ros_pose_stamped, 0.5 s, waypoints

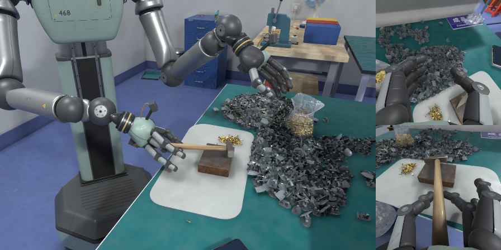R 588 171 59, 37 80 -47, 91 -41 4, 13, tips 0 -16 145, 23 78 145, 0 15 146, -23 78 145. L 658 441 215, 73 28 -62, 37 -93 2, 49, tips 0 34 145, 23 -32 147, 0 -33 147, -23 -33 147. Camera 1235 -85 501, -81 36 -47, 40 92 1
right_pose: {position: {x: 0.5877, y: 0.1711, z: 0.0585}, orientation: {x: -0.712, y: -0.474, z: -0.442, w: 0.269}}
right_gripper: {position: 0.0132}
right_thumb: {thumb_x: 0.0000, thumb_y: -0.0160, thumb_z: 0.1447}
right_index: {index_x: 0.0230, index_y: 0.0781, index_z: 0.1449}
right_middle: {middle_x: 0.0000, middle_y: 0.0149, middle_z: 0.1461}
right_ring: {ring_x: -0.0230, ring_y: 0.0781, ring_z: 0.1449}
left_pose: {position: {x: 0.6579, y: 0.4411, z: 0.2150}, orientation: {x: -0.884, y: -0.176, z: -0.427, w: 0.073}}
left_gripper: {position: 0.0495}
left_thumb: {thumb_x: 0.0000, thumb_y: 0.0343, thumb_z: 0.1450}
left_index: {index_x: 0.0230, index_y: -0.0325, index_z: 0.1468}
left_middle: {middle_x: 0.0000, middle_y: -0.0329, middle_z: 0.1468}
left_ring: {ring_x: -0.0230, ring_y: -0.0329, ring_z: 0.1468}

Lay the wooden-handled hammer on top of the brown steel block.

right_pose: {position: {x: 0.5881, y: 0.1714, z: 0.0518}, orientation: {x: -0.711, y: -0.474, z: -0.444, w: 0.270}}
right_gripper: {position: 0.0000}
right_thumb: {thumb_x: 0.0000, thumb_y: 0.0020, thumb_z: 0.1367}
right_index: {index_x: 0.0230, index_y: 0.0782, index_z: 0.1449}
right_middle: {middle_x: 0.0000, middle_y: -0.0120, middle_z: 0.1331}
right_ring: {ring_x: -0.0230, ring_y: 0.0782, ring_z: 0.1449}
left_pose: {position: {x: 0.6579, y: 0.4409, z: 0.2151}, orientation: {x: -0.884, y: -0.176, z: -0.427, w: 0.073}}
left_gripper: {position: 0.0502}
left_thumb: {thumb_x: 0.0000, thumb_y: 0.0347, thumb_z: 0.1450}
left_index: {index_x: 0.0230, index_y: -0.0328, index_z: 0.1468}
left_middle: {middle_x: 0.0000, middle_y: -0.0332, middle_z: 0.1468}
left_ring: {ring_x: -0.0230, ring_y: -0.0332, ring_z: 0.1468}
